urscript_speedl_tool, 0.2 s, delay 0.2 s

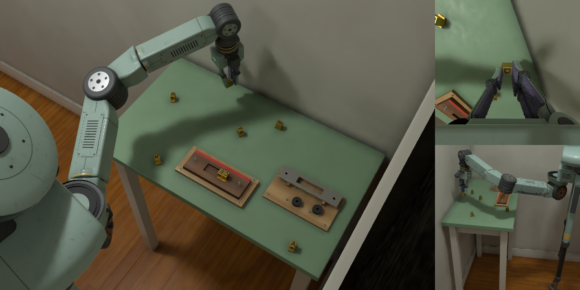R 17 1086 989, 5 100 8, 87 -8 50, 17. Base. Camera 1195, -1 83 56, 100 2 0

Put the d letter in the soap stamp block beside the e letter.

speedl(in_tool([-0.160, -0.056, -0.051, -0.52, 0.53, 1.70]), a=5)
rq_move(230)
set_base([0.000, 0.000, 0.00])
